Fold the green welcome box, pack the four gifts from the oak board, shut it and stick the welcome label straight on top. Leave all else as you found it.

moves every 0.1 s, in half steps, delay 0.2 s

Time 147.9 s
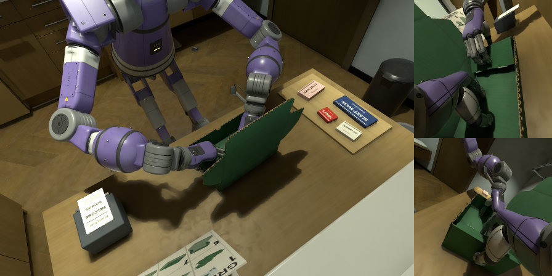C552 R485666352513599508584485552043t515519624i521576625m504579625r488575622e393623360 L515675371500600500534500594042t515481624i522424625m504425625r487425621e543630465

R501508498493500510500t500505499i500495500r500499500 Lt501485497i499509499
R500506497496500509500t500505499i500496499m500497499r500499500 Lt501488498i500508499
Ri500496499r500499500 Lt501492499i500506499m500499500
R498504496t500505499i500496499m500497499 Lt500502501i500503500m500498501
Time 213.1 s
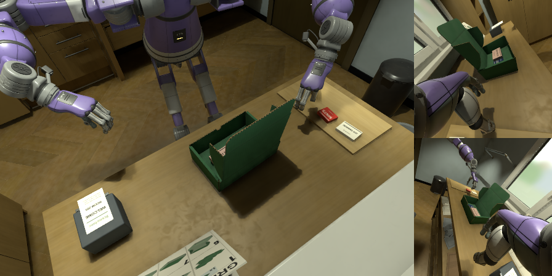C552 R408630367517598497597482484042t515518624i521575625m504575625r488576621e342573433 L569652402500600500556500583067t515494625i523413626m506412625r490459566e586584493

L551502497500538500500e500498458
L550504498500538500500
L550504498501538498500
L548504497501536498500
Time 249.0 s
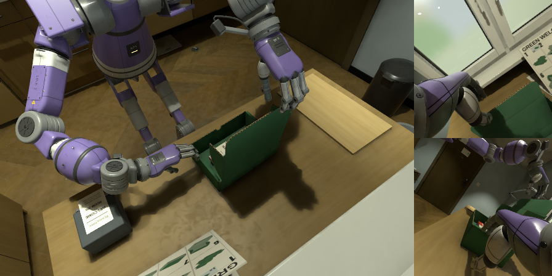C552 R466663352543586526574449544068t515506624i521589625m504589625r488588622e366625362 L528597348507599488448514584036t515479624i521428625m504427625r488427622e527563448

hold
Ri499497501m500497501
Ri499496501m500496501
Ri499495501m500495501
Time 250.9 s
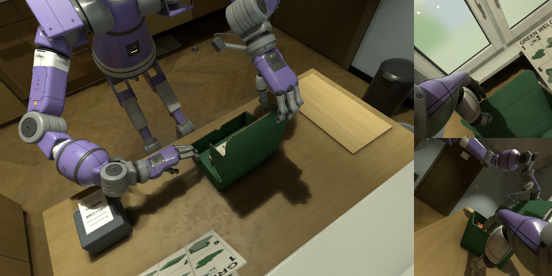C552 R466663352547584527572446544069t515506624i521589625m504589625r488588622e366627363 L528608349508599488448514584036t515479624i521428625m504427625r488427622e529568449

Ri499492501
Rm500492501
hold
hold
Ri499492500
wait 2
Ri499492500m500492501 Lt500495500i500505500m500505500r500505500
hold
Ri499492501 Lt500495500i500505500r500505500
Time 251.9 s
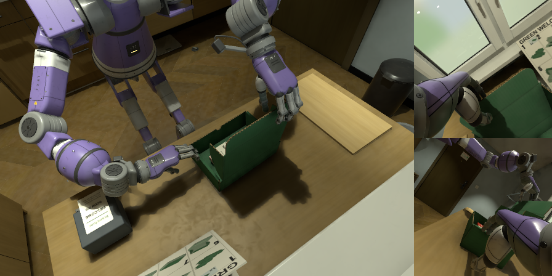C552 R466663352547584528572446544068t515506624i521589625m504589625r488588622e366627363 L528608349508599488448514584036t515479624i521428625m504428625r488427622e530568449

Ri499492501 Lt500495500i500505500m500505500r500505500
Li500505500m500505500r500505500
L505504496t500496500i500505500m500505500r500505500
Ri499491500 Lt499496500i500505500m500505500r500505500
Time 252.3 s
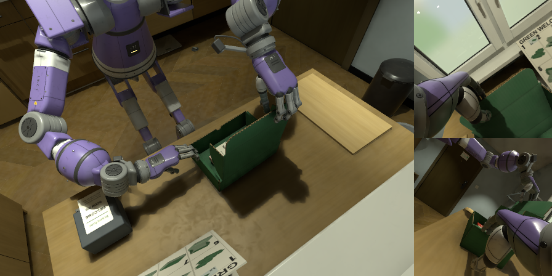C552 R466663352547584527572446544068t515506624i521588626m504589625r488588622e366627363 L528608349508599488448514584021t516471624i521435625m504435625r488435622e530568449

Lt499496500i500505500m500505500r500505500
Lt500495500i500505500m500505500r500505500
Lt500495500i500505500m500505500r500505500
Lt500495500i500505500m500505500r500505500
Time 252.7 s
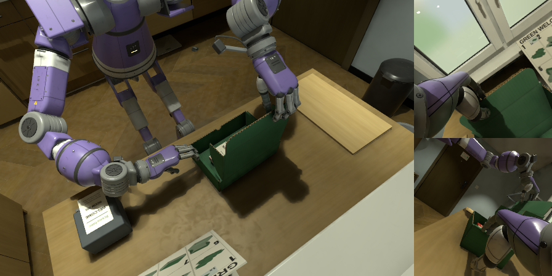C552 R466663352547584528572446544067t515506624i521588626m504588625r488588622e366627363 L528609349508599488448514584012t515468625i521441626m504440625r488440622e530568449

Lt500495500i500506500m500505500r500505500
Lt500495500i500505500m500505500r500505500
Lt500498500i500502500m500502500r500504500
Lt502484494i499509496m500503498r500505500
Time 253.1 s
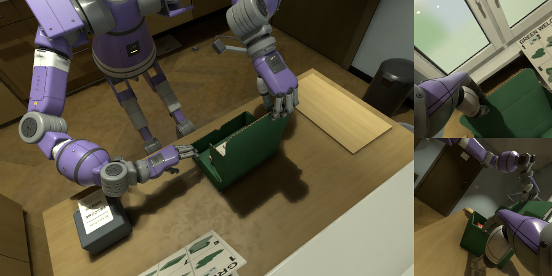C552 R466663352547584527572446544067t515506624i521588626m504588625r488588622e366627363 L528608349508599488448514584001t515462625i521446626m504447626r488447622e529568449

Lt504469484i498517491m501507495r501505498
Lt506460476i498523487m501510493r501507497
Ri498492500 Lt505462477r501508496
Rm499493500 L497500500495500497500t504461477m500510495r501507497
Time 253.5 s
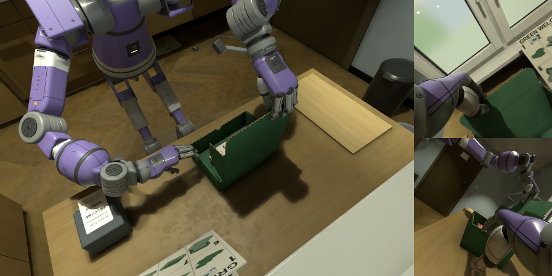C552 R466663352547584527572446544067t515506624i521588626m504588625r488588622e366627363 L529609349508599488448514584000t516460624i525448625m504448624r488449622e530568449

L492500511484500491500t505462478i496523488r502508496
L491502516476500486500e517504539
L492502514471500482500
Ri499492500 L495504511468500480500
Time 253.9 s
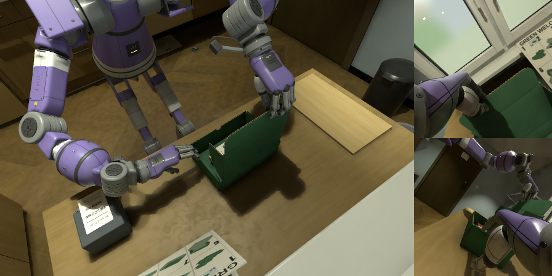C552 R466663352547584528572446544067t515506624i521588625m504588625r488588622e366627363 L527609351512598481449522583000t515460624i522448625m504448625r488448622e531569452

L496506509468500480500
Rm500493501 L494506508468500480500
L494508508467498481500
L495510511465498480500e509538521
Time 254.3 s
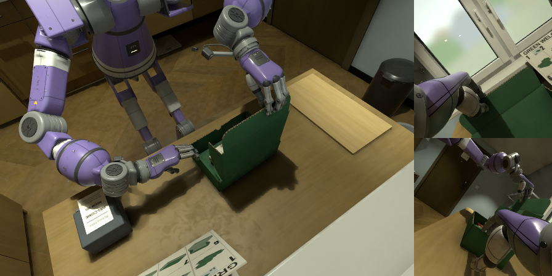C552 R466663352547584528572446544067t515506624i521588625m503588625r488588622e367627363 L526609353525588460454547576000t515460624i522447625m504448625r488448622e534573459

L495510511466500479500
Rm501493501 L491514513466500479500
Ri500491500 L490518515466500479500
L487522518468500480500
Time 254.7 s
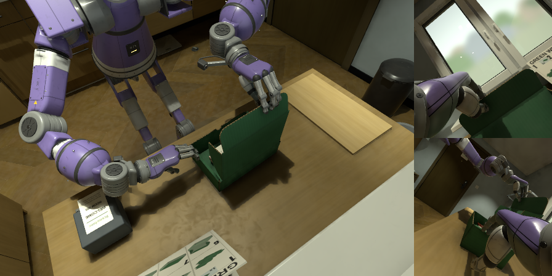C552 R466663352547584527572446544067t515506624i521588625m504588625r488588622e367627363 L524609355537572441462569562000t515460624i522447626m504448625r488448623e536581463

L487530522471500482500e498546506
Ri499491500 L485538521476500486500
L489546516482500490500t505463479i497525487r501510495
L493544510489500495500
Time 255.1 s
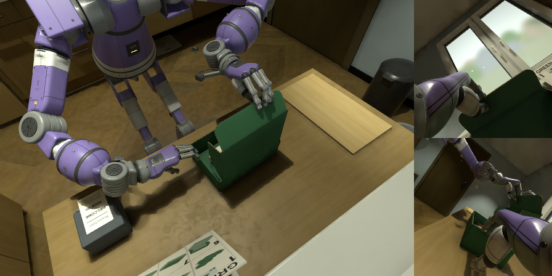C552 R466663352547584527572446543067t515506624i521588625m504588625r488588622e366627363 L521611360545552427473585545000t515459624i522447626m503447625r488447623e536590466

Rm500493501 L499534502
hold
hold
Ri499491501
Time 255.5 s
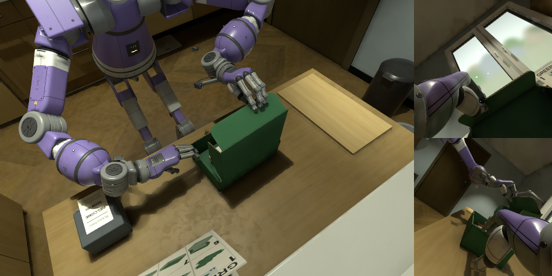C552 R466663352547584527572446543067t515506624i521588625m504588625r488588622e366627363 L519615362547544423477590538000t515459624i521448625m503448625r487448622e536596466

L504522498505500503500t503480492i499513495m501506498r501505498
L499536504508498506500t500499500i500501500m500501500r500501500
L497548508513498509500t500501500i500499500m500499500r500499500
L497552508522500513500t500501500i500498500m500498500r500498500e500498503
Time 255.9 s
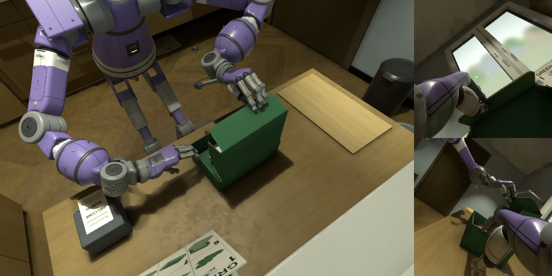C552 R466663352547584527572446543068t515506624i521588626m504589625r488588622e366627363 L519617363547545424476589539000t514461624i520447626m504447625r487448622e535597467

L500550507527500517500t500500499i500499499m500499499r500498500e502488501
L501548506531500519500t500499499i500500499m500501499r500498499
L502544504532498520500t501503498i500493498m500497498r501493499
Ri499490500m500492500 L502532504532498520500t501508498i500485499m501492498r501488498
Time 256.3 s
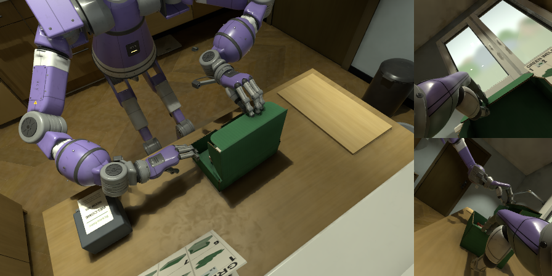C552 R466663352547584527572446543068t515506624i521589626m504589625r488588622e366627363 L517624365542558430470582549013t514468626i521442626m503439627r486443623e536596467

L500512507531500519500t501516499i500482499m501488497r501486499
L499486509531500519500t500518500i500483500m501483498r501486500
L500466507531500519500t500518501i500484501m502479498r500483501e505442503
L503450500532500520500t500518501i500483501m502474498r500483501e501430496
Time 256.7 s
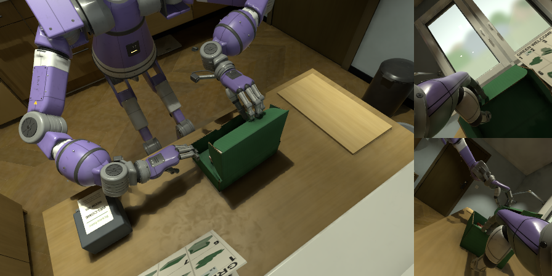C552 R466663352547584528572446544067t515506624i521588626m504588625r488588622e366627363 L516629367534576445460565565036t515478624i521427625m504427624r488431621e536593468

L512446486535500520500t500518501i500480500m501479500r500485501
L521446471534500521500t500513500i500482498m499491502r500482499
L528464461534500521500i500490498m499500502r500488499
L533482453534500521500i500499500m499503502
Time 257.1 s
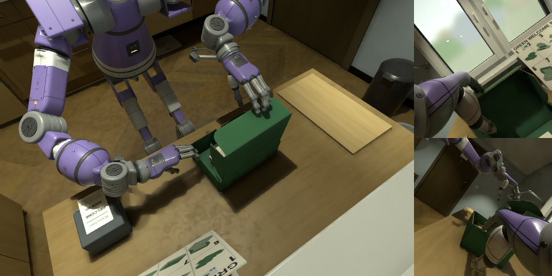C552 R466663352547584528572446544067t515506624i521588625m504588625r488588622e367627363 L518617366521592467452539578088t515503625i521401625m505398624r488408623e536577466

L528500456534500521500i500503501
L514514466534502521500
L501528481532504520500e483490459
Rm499492500 L492542494529502518500i500501500e485498462
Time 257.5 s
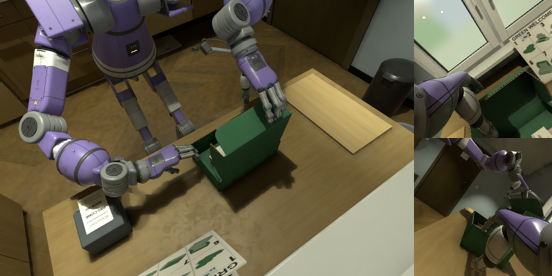C552 R466663352547584528572446544067t515506624i521588625m504588625r488588622e367627363 L521616359506599491449511585089t515505625i521400625m504401625r488401621e533572456

L492542501522500513500
Ri499490499 L496526502
Li500501500
hold
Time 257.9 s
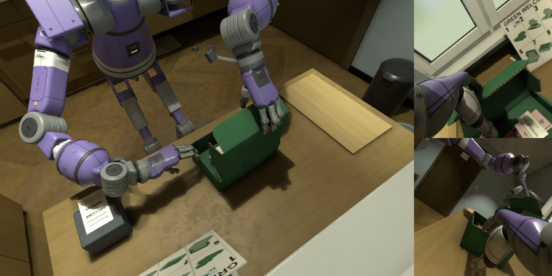C552 R466663352547584528572446544067t515506624i521588625m504588625r488588622e366627363 L519623360497600506449493586089t515505625i521401625m504401626r488401621e531572451

Ri499491500m500493501 L502504497
Ri499491501
hold
L502504497
Rm500493501 L501504496
hold
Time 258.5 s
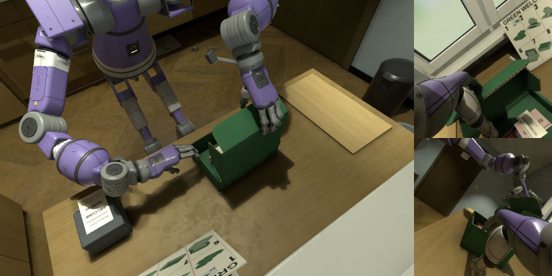C552 R466663352547584527572446544067t515506624i521588625m504588625r488588622e366627363 L519623360497600506449494586089t515505625i521401625m504401626r488401621e531572450

hold
hold
L487506522
L471508545
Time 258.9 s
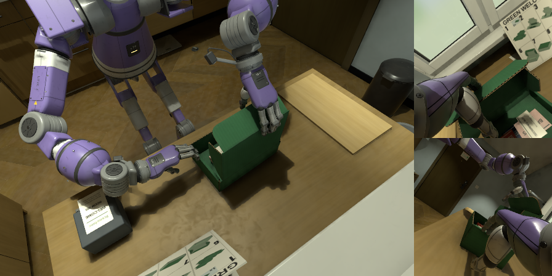C552 R466663352547584527572446544067t515506624i521588625m504588625r488588622e366627363 L519623359497600506449494586089t515505625i521401625m504401626r488401621e531572450

L465512554
L468516546502500501500
L469522544503500502500i500502501e507500522
Ri500490501 L471526545505500503500i500503501e507500522
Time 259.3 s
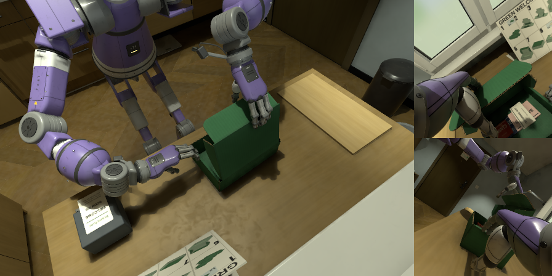C552 R466663352547584527572446544068t515506624i521588625m504588625r488588622e366627363 L512625369497600505449494586090t515505625i521400625m504400625r488401621e533573456

L473530542507500505500m500502500
L476536537507500505500
Rm500493501 L479540529510500507500i500503501
Ri499490500 L485540521516500509500i500503501
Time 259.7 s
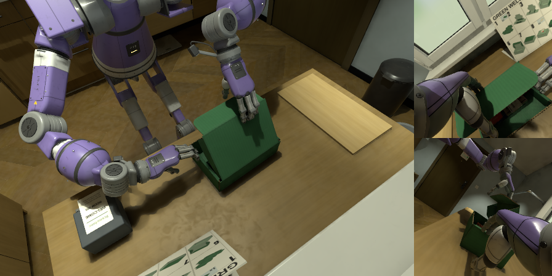C552 R466663352547584527572446544068t515506624i521588626m504589626r488588622e366627363 L506630378495600508449491586089t515505625i521401625m504401625r488401621e535574461

L491540513518500510500
Rm500493500 L498538506511500508500i500502500
L509540491502500501500
L518538478490500493500m500499500
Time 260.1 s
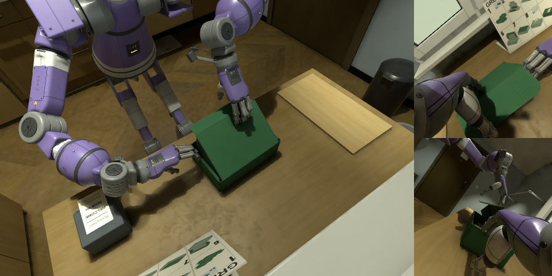C552 R466663352547584527572446544067t515506624i521588626m504588626r488588622e366627363 L503638382490598517450480584087t515505625i521403626m504402625r488401621e535577460

Rm500493500 L522538469482500490500i500499500e499516494
Ri499490500 L522536469482500490500
L522532472487500494500i500498500
L521530473493500495500
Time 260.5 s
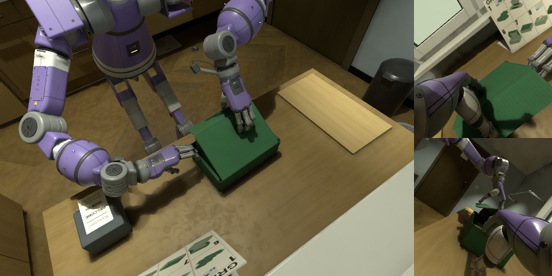C552 R466663352547584528572446543067t515506624i521588626m504588625r488588622e366627363 L507645377496600508449491586089t515506624i521403626m504401625r488401621e535581459

L518524478r500501500
L513520482t500490502i500504501m500502500r500505500
L507518493
Ri500490499 L502518501
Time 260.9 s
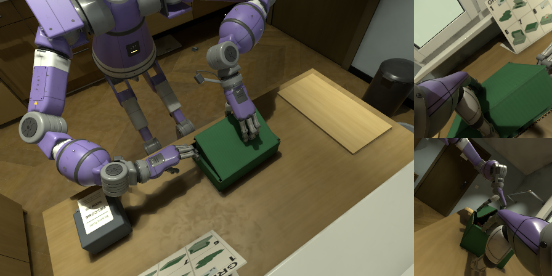C552 R466663352547584527572446543067t515506624i521588625m504588625r488588622e366627363 L510649373498600504449495586093t515510624i521401626m504401625r488403621e534584457

L498522506500500500500t500489502i500504500
L496526509500500500500t500489502m500503501
L496526509t500488502i500506501m500504501r500501500
Ri499490501 L496526509t500487502i500507502m500506501
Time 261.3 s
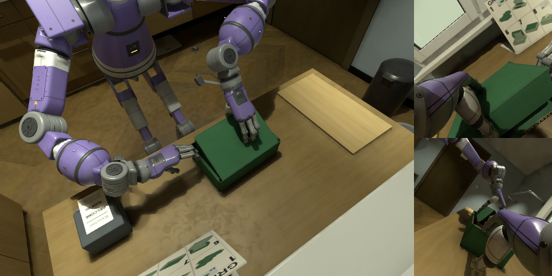C552 R466663352547584527572446543067t515506624i521588625m504588625r488588622e367627363 L509651373499600502449498586090t515506624i521402625m504400625r488406621e534585457

hold
Li500508501
Rm500493501 Lt500485502i500510501m500509501
Lt500484502i500511502
